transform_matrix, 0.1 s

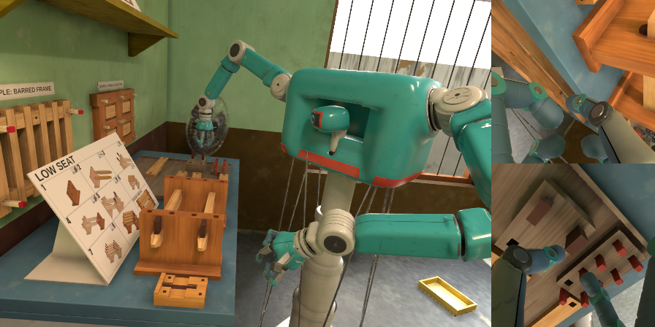R 85 -734 134, 0 0 -100, -75 66 0, 24, tips 0 -19 123, 92 0 112, 0 19 123, -95 0 110. L 432 70 79, 20 -71 -68, 81 -27 52, 6, tips 0 0 123, 19 0 91, 0 -19 91, -19 0 91. Base. Camera 866 456 505, -64 -70 -31, -76 65 10
right matrix: -0.657 -0.754 0.002 0.085 -0.754 0.657 -0.001 -0.734 0.000 -0.002 -1.000 0.134; gripper: 0.024; thumb: 0.000 -0.019 0.123; index: 0.092 0.000 0.112; middle: 0.000 0.019 0.123; ring: -0.095 0.000 0.110
left matrix: 0.548 0.811 0.203 0.432 0.657 -0.268 -0.705 0.070 -0.518 0.520 -0.679 0.079; gripper: 0.006; thumb: 0.000 0.000 0.123; index: 0.019 0.000 0.091; middle: 0.000 -0.019 0.091; ring: -0.019 0.000 0.091
base: 0.000 0.000 0.000

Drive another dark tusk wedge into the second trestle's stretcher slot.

right matrix: -0.653 -0.757 0.002 0.084 -0.757 0.653 -0.001 -0.734 0.000 -0.002 -1.000 0.122; gripper: 0.025; thumb: 0.000 -0.020 0.123; index: 0.097 0.000 0.108; ring: -0.097 0.000 0.108
left matrix: 0.548 0.811 0.203 0.432 0.657 -0.268 -0.705 0.069 -0.518 0.520 -0.680 0.079; index: 0.019 0.000 0.092; middle: 0.000 -0.020 0.091; ring: -0.019 0.000 0.092
